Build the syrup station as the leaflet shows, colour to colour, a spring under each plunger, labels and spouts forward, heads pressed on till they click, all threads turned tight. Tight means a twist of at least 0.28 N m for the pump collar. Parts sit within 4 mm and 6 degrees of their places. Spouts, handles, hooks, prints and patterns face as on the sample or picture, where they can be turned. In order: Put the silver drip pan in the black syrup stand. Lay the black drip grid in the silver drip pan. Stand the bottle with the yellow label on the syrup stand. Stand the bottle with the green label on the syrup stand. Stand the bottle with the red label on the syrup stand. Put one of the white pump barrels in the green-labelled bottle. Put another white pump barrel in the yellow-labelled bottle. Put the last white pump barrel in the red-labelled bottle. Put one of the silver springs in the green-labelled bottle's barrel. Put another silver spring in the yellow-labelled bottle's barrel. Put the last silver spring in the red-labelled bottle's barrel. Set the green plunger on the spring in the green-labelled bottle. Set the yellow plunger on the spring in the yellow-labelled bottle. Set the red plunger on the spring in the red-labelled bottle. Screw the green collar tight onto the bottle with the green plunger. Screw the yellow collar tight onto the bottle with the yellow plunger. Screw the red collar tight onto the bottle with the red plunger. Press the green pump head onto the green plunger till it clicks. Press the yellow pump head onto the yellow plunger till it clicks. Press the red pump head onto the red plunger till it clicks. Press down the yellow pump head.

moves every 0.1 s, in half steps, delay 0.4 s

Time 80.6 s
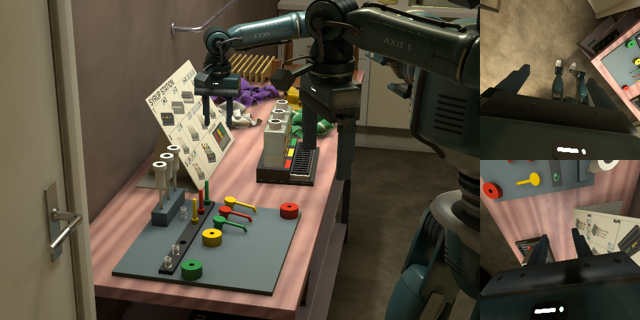C523 R483672718501600500401501515045e554612725 L534614522499600500468500595110e598573485

R459514469
R480508485
hold
hold
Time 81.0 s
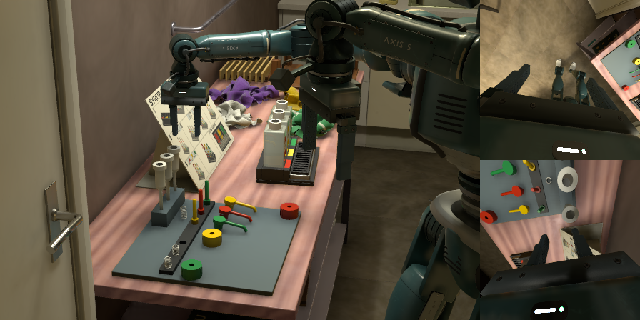C523 R465673704501600500401501515045e537619712 L534614522499600500468500595110e598572485

R500514502
R500526502
R502530500
R502524500
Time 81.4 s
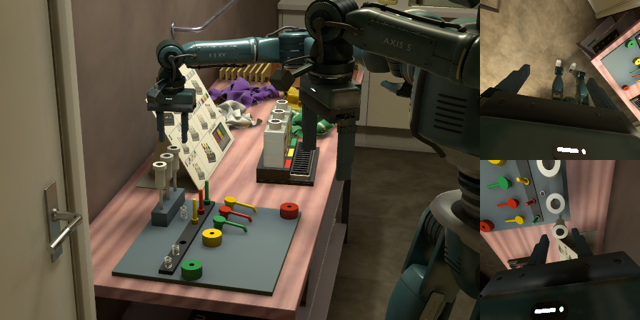C523 R461675701500600500401500515045e535620710 L534614522499600500468500595110e598572485

R500516500
hold
R500500500
R500498500500500502484
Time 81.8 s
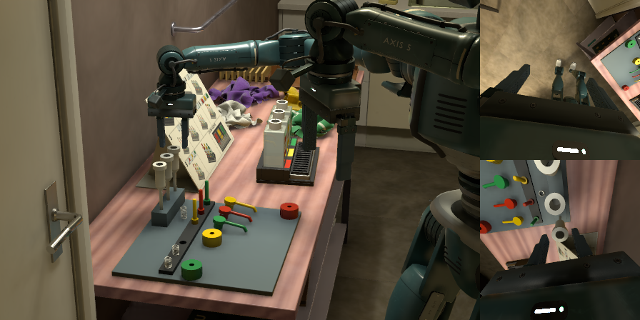C523 R461679701500600500401500515045e535621709 L534614522499600500468500595110e598572485

hold
R500500500
hold
hold
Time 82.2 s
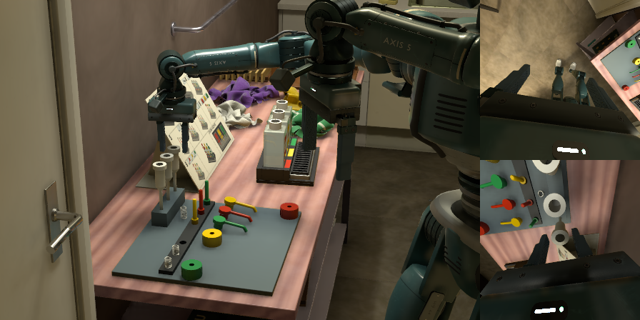C523 R461681701500600500401500515045e535622709 L534614522499600500468500595110e598572485

hold
R500482500500500500490
R500462500500500500490
R500444500500502500490
R504440504500504500500
